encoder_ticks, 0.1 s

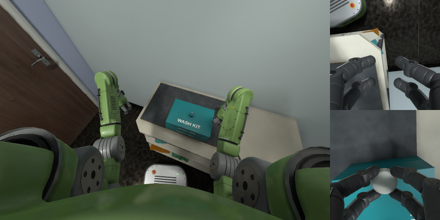R joints 17 -33 87 57 124 143 -49, 431 -304 178, 1 0 -100, -91 41 -1, 14, tips 19 -15 146, 18 15 146, -18 13 146, -18 -15 146. L joints 15 -23 87 49 120 148 -11, 464 297 201, 0 -1 -100, 44 90 -1, 27, tips 19 21 146, 18 -22 147, -18 -22 147, -18 22 146. Torso joints 780. Base. Camera 101 4 812, 52 4 -85, 7 -100 0
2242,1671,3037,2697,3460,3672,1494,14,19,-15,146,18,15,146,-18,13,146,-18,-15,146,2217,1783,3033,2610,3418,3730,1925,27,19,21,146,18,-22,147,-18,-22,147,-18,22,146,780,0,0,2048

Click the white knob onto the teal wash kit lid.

2156,1706,3027,2696,3415,3726,1616,0,18,-7,143,18,4,142,-18,2,142,-18,-3,142,2217,1784,3033,2610,3418,3730,1924,27,19,21,146,18,-21,147,-18,-21,146,-18,22,146,780,0,0,2048
